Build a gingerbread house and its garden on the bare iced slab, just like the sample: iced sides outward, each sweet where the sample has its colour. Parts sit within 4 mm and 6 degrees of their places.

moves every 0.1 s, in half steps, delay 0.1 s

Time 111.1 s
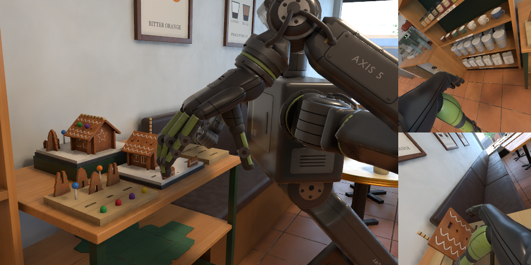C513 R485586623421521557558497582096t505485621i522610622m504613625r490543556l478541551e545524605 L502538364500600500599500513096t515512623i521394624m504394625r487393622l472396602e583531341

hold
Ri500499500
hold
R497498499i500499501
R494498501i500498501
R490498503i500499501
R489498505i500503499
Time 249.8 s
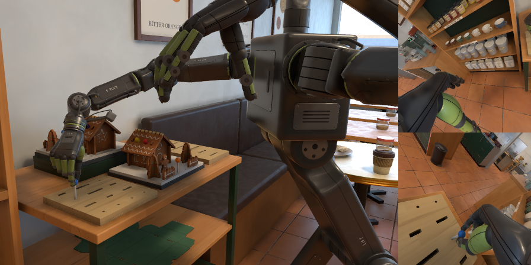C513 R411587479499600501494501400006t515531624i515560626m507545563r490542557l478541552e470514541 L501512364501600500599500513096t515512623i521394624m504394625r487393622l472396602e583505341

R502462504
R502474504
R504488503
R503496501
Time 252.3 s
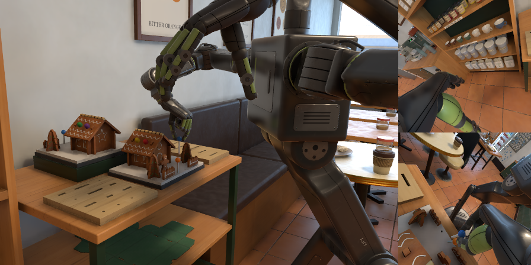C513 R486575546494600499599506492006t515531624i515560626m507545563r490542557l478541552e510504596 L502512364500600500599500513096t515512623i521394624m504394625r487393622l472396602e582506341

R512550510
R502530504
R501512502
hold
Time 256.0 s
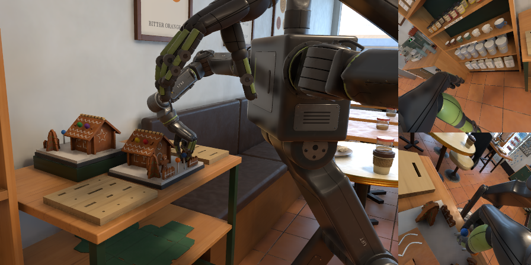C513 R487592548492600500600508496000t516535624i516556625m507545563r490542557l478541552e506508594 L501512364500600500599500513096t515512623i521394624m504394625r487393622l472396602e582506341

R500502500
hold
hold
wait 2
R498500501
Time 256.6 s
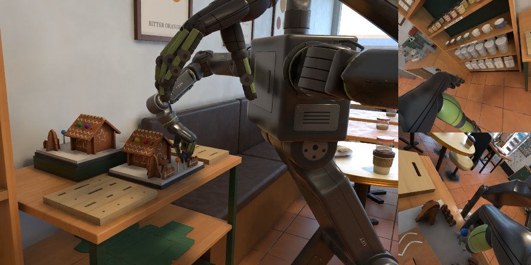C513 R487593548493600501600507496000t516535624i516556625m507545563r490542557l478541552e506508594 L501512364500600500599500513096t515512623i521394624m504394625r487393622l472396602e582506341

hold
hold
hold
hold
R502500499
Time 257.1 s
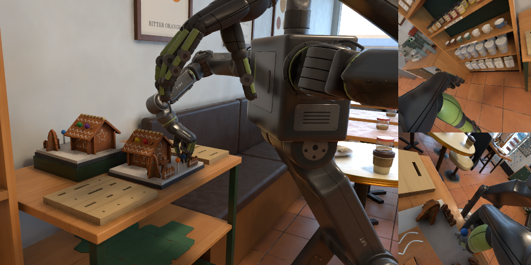C513 R487593548493600501600507496000t516535624i516556625m507545563r490542557l478541552e506508594 L501512364500600500599500513096t515512623i521394624m504394625r487393622l472396602e582506341

R504500498
R504498500
R503498501
hold
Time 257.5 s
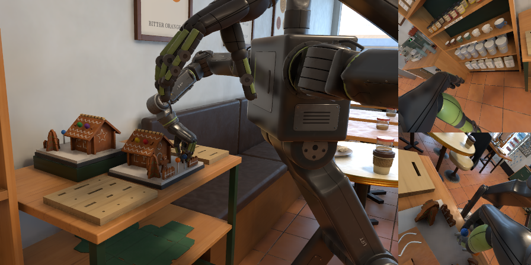C513 R487593547493600501600507496000t516536624i516556625m507545563r490542557l478541552e506508594 L501512364500600500599500513096t515512623i521394624m504394625r487393622l472396602e582506341

hold
Rt501500500i500502500l501500500
Rt501500500
Rt500501500
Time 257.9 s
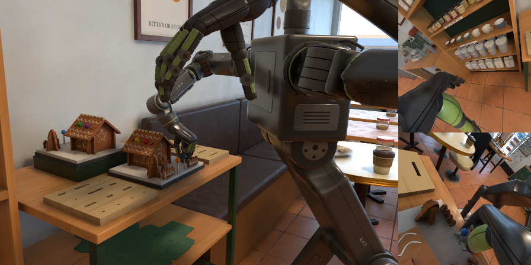C513 R487593547493600501600507496002t516535624i516558625m507545563r490542557l479541552e506508594 L501512364500600500599500513096t515512623i521394624m504394625r487393622l472396602e582506341

Rt499500500i500502500
hold
hold
Ri499502500
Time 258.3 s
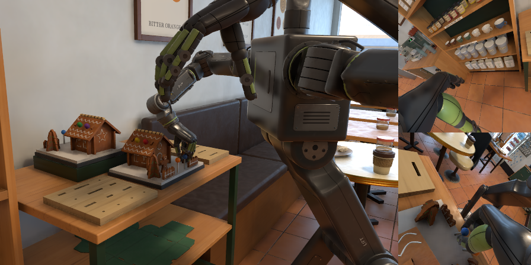C513 R487593547493600501600507496002t516535624i516560625m507545563r490542557l479541552e506508594 L501512364500600500599500513096t515512623i521394624m504394625r487393622l472396602e582506341

Ri501502500
hold
Ri501502500
Ri501502500
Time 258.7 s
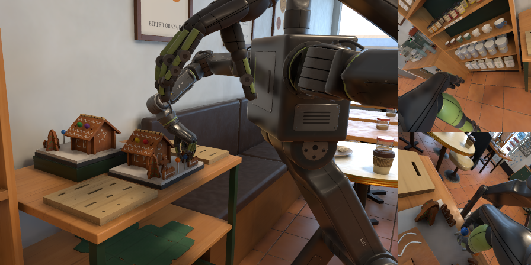C513 R487593547493600501600507496003t515535624i517562625m507545563r490542557l479541552e506508594 L501512364500600500599500513096t515512623i521394624m504394625r487393622l472396602e582506341

hold
Ri501502500
Ri501502500
hold
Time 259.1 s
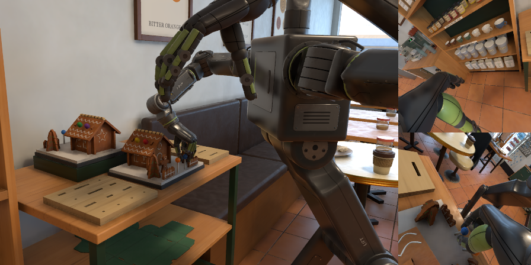C513 R487593547493600501600507496004t515535624i518565625m507545563r490542557l479541552e506508594 L501512364500600500599500513096t515512623i521394624m504394625r487393622l472396602e582506341

R500498500i501502500
R498498501i501502500
R496498500i501502500
R496500500i501503500
R498500501i501503500
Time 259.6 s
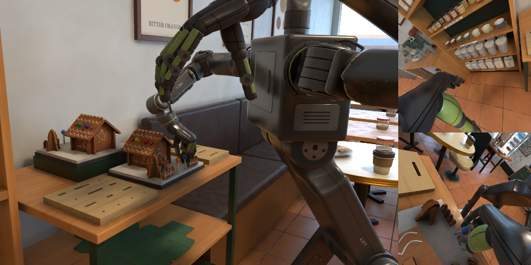C513 R486593547493600501600507496006t515535624i519567625m507545563r490542557l479541552e505508594 L501512364500600500599500513096t515512623i521394624m504394625r487393622l472396602e582506341

Ri501503500
Ri501503501
Ri501504501
hold
R501496502i500502500
R501494502i500502500
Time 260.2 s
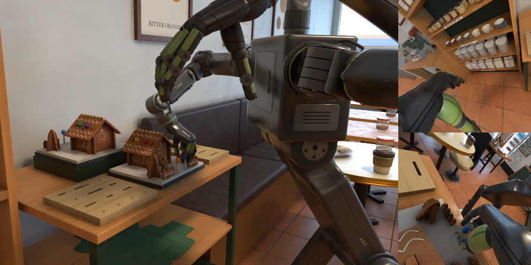C513 R486593547493600501600507496009t515535624i521573626m507545563r490542557l479541552e506508594 L501512364500600500599500513096t515512623i521394624m504394625r487393622l472396602e582506341

R502492499
R502490499i500502500
R503484501i500502500
R503482501
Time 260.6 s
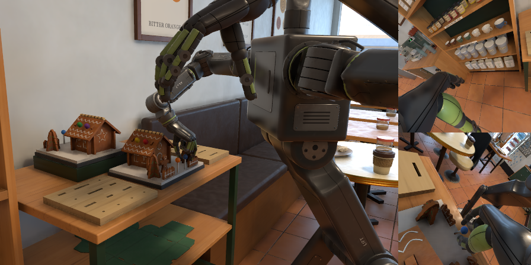C513 R486591547493600501600507496010t515535624i521575626m507545563r490542557l479541552e506508594 L501512364500600500599500513096t515512623i521394624m504394625r487393622l472396602e582506341

R501478502i500502500
R501472502
R501466502i500502500
R501464502
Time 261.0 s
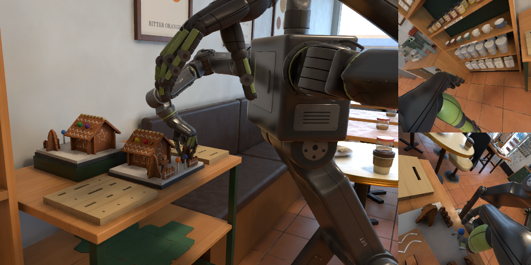C513 R486586547493600501600507496011t515535624i521577626m507545563r490542557l479541552e508506596 L501512364500600500599500513096t515512623i521394624m504394625r487393622l472396602e582506341

R501476502i500502500
hold
R502498499i500502500
hold
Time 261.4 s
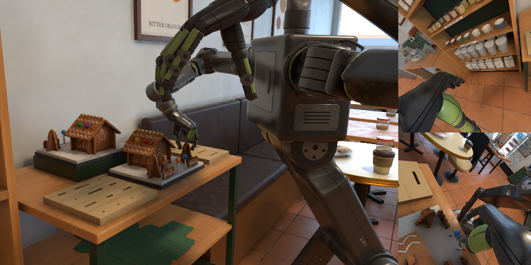C513 R486582547493600501600507496012t515535624i521580626m507545563r490542557l479541552e509506596 L501512364500600500599500513096t515512623i521394624m504394625r487393622l472396602e582506341

R502496499t500488501i496497500m499499511r500498509l501497505
R509474496t500482500l501498507
R522448489i496497500
R543428474i497499500m500500503r500500502l500500503
R565416459r500500501e520478508
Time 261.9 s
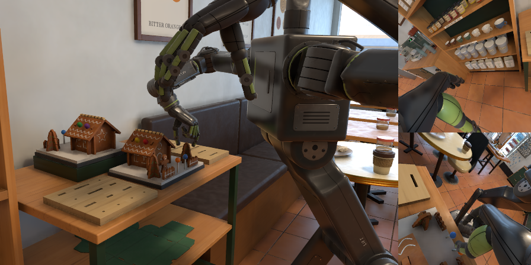C513 R490574545493600500600507496026t515519624i517577626m506544574r490540566l479539558e512504598 L501512364501600500599500513096t515512623i521394624m504394625r487393622l472396602e582506341

R565420459l500500501
R553428467l500500501
R532442480
R515456490
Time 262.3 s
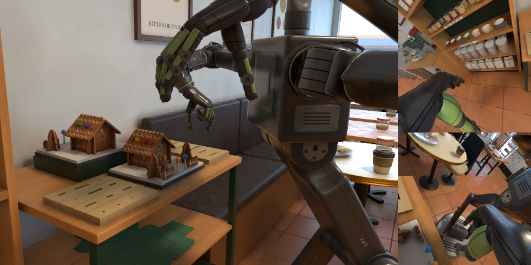C513 R502557537492600500600508496028t515517624i515577626m506543574r490540566l479539559e514500598 L502512364500600500599500513096t515512623i521394624m504394625r487393622l472396602e582506341

R505476497
R500492500
hold
hold
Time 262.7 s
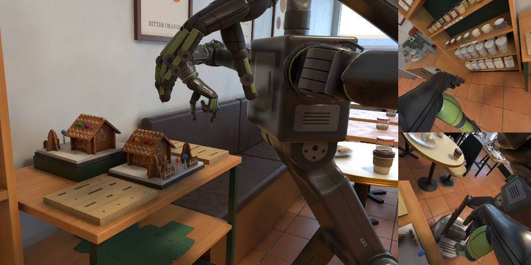C513 R503552536493600500600507496028t515517624i515577626m506543574r490540566l479539559e514499598 L501512364500600500599500513096t515512623i521394624m504394625r487393622l472396602e582506341

hold
hold
hold
hold
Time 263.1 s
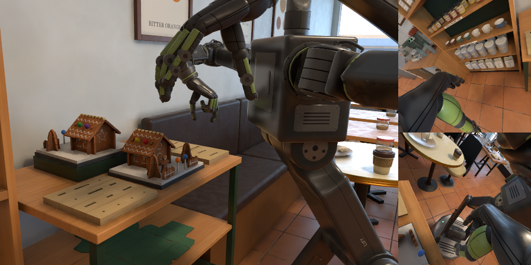C513 R503553536493600500600507496028t515517624i515577626m506543574r490540566l479539559e514499598 L501512364500600500599500513096t515512623i521394624m504394625r487393622l472396602e582506341

hold
hold
hold
hold
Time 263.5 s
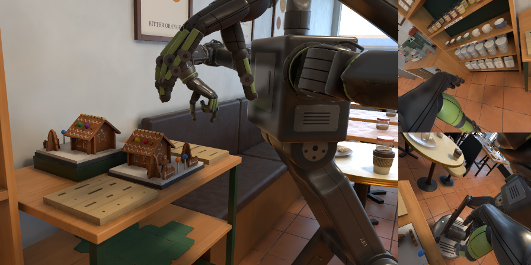C513 R503553536493600500600507496028t515517624i515577626m506543574r490540566l479539559e514499598 L501512364500600500599500513096t515512623i521394624m504394625r487393622l472396602e582506341

done
